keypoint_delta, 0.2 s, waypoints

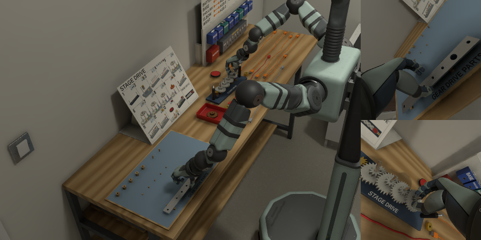R 196 1124 1813, 0 100 -3, -73 2 68, 14, tips 12 26 104, 20 53 105, 4 52 105, -8 36 47. L -59 1157 1083, 0 100 0, 85 0 -52, 42, tips 13 -12 104, 20 -67 105, 5 -67 105, -9 -34 55. Base. Camera 1203, -4 62 79, 100 7 0

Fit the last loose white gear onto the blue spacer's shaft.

R500500500497501503503500497t500499500i500501500m500501500r500500500 L500500500504500498496500502t500500500i500500500m501499500r500500500 B500500500
